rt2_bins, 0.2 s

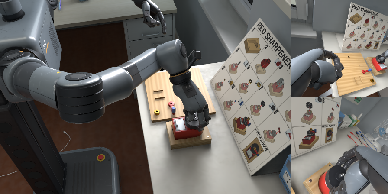R 567 -271 967, 1 1 -100, 36 -93 -1, 52, tips 15 11 124, 26 79 125, 6 80 125, -14 43 56. L 472 113 1066, -27 -77 -58, -94 7 35, 0, tips 35 -77 94, 29 -110 121, 6 -40 65, -13 -37 60. Base. Camera 389 -866 1690, 3 70 -71, 99 -12 -7

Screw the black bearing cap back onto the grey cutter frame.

0 128 128 128 128 129 96 157 128 128 128 128 128 128 128 128 128 128 128 128 128 128 128 128 128 128 255 128 128 128 128 128 128 128 128 128 128 128 128 128 128 128
